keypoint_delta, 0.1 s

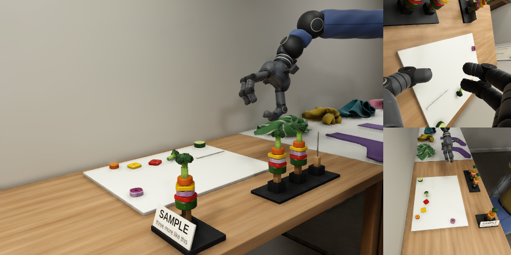R 190 175 1019, -52 67 -53, -72 -68 -15, 48, tips 0 -36 159, 15 34 160, -15 34 160. Camera 349, -1 21 98, 100 4 0

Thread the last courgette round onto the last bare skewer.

R456502528520523538521534509i500500500m500500500
